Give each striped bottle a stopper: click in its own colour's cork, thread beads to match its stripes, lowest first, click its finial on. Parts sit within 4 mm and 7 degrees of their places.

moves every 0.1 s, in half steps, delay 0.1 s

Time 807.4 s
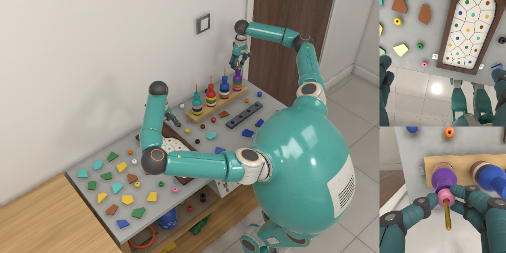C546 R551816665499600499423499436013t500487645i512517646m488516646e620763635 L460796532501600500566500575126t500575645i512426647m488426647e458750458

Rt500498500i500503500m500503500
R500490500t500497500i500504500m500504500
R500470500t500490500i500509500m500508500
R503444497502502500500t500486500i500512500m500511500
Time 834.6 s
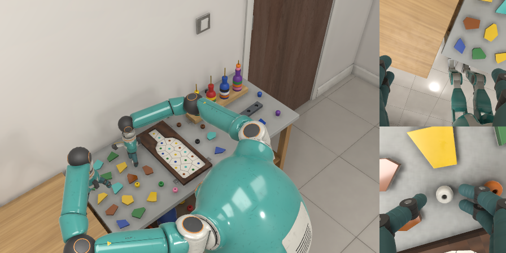C546 R419852544500600500467500594041t500470645i512528646m488529646e491781559 L400796453501600500553500585126t500575645i512426647m488426647e411750379

R500512498500498500500t500504500i500496500m500496500
R500514498
R500512500t500504501i500496501m500496501
R500508500t500504501i500496501m500496501
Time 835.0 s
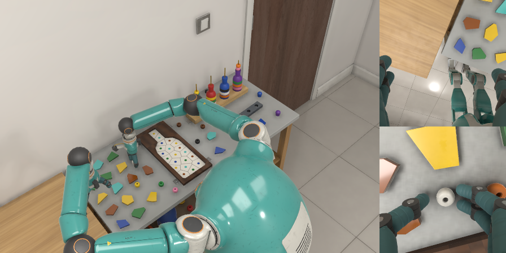C546 R419854544500600500466500594034t500474645i512525646m488526646e491782559 L400796453501600500553500585126t500575645i512426647m488426647e411750379

Rt500504500i500496500m500496500
Rt500506500i500495500m500495500
R500502500t500506500i500494500m500495500
Rt500505500m500495500
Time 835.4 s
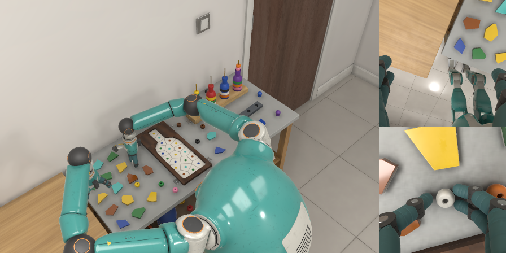C546 R419854544500600500466500594023t500480646i512519647m488521647e491782558 L400796453501600500553500585126t500575645i512426647m488426647e411750379

Rt500506500i500495500m500495500
Rt500506500i500494500m500495500
Rt500503500i500494500m500495500
R500500502t500503498i500497499m500498499
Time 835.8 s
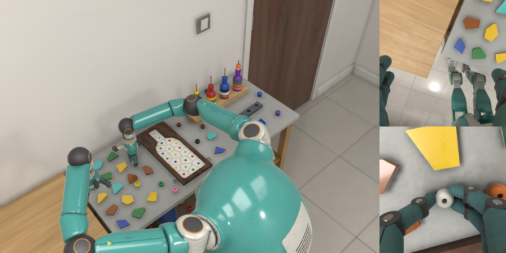C546 R419854544500600500466500594015t500484646i512515648m488517647e491782558 L400796453501600500553500585126t500575645i512426647m488426647e411750379

R500494502t500508496i500494497m500495497
R500474500t500514494i500491496m500492496
R502448500t500511495i500492496m500493497
R505422505t500508497i500493498m500495499
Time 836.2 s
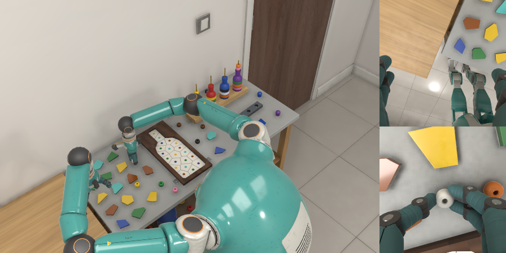C546 R419849544500600500466500594012t500486645i512515647m488516646e492779559 L400796453501600500553500585126t500575645i512426647m488426647e411750379

R510406511i500493497
R520400519e522444520
R529402527e533444524
R538410538e541448526
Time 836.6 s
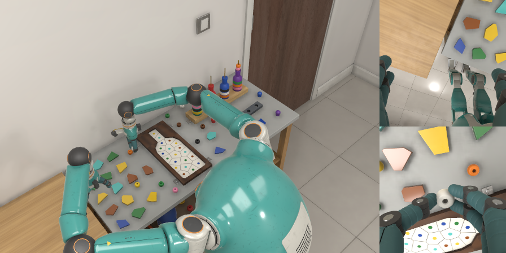C546 R422830547499600500466500594013t500486645i512515646m488516646e495771562 L400796453501600500553500585126t500575645i512426647m488426647e411750379

R549420546e549460530
R555430554e558464532
R564448560t500508497i500492497m500494498
R569454565t500509497m500493498
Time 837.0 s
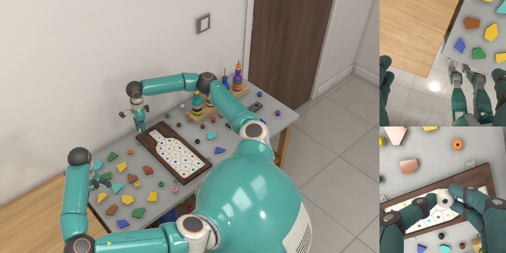C546 R434813558500600500466500594013t500486645i512515646m488516646e505761569 L400796453501600500553500585126t500575645i512426647m488426647e411750379

R570464570
R574474571
R574478571
R575480573
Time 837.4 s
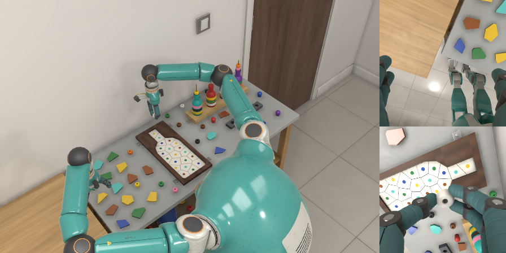C546 R450806573500600500466500594013t500486645i512515646m488516646e522758576 L400796453501600500553500585126t500575645i512426647m488426647e411750379

R575480573t500510496i500491497
R574480571m500493497e568486509
R574480571e565484503
R574480572
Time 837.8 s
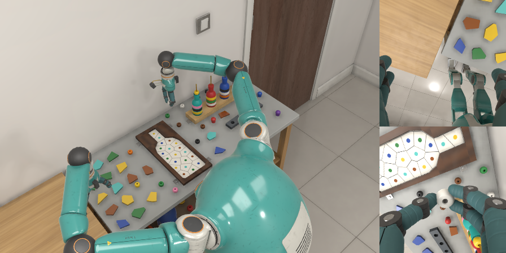C546 R466801589500600500466500594012t500486645i512515646m488515646e537756579 L400796453501600500553500585126t500575645i512426647m488426647e411750379

R575482573
R575478573t500511495i500490496
R576480571
R574480571m500492497
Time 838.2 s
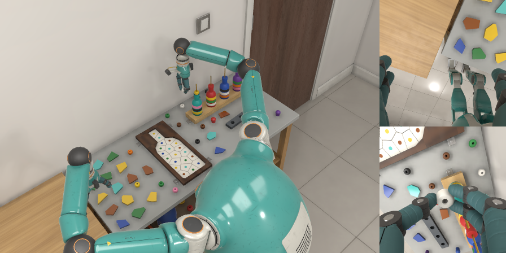C546 R485796607500600499466501594012t500486645i512515646m488516646e552754579 L400796453501600500553500585126t500575645i512426647m488426647e411751379

R574480572502500500500
R575480573
R574480571
R574482571e509490496
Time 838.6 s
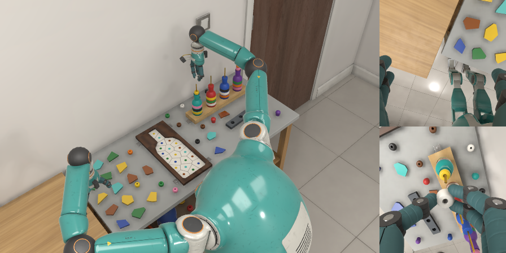C546 R499792621499600500466500594012t500486645i512515646m488515646e557753578 L400796453501600500553500585126t500575645i512426647m488426647e411751379

R569488565
R547506546
R523526524
R508522510
